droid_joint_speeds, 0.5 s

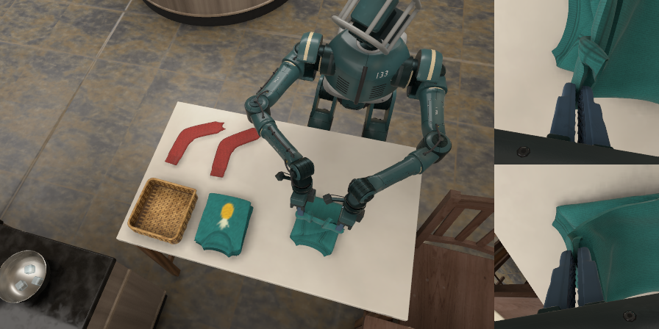R joints 91 24 -83 72 79 -82 -38, 619 -108 132, 31 10 -95, -95 9 -30, 5. L joints 92 10 -84 56 -98 79 -51, 639 32 127, 28 -15 -95, -95 10 -29, 5. Torso joints 305. Base. Camera 1095 -58 1407, -42 -20 -88, -28 96 -8

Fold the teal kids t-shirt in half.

[-0.12, -0.15, -0.02, -0.38, -0.05, 0.15, -0.21, 0.96, -0.10, -0.24, -0.01, -0.53, 0.00, -0.15, -0.30, 0.96, 0.000, 0.000, 0.000, 0.000]
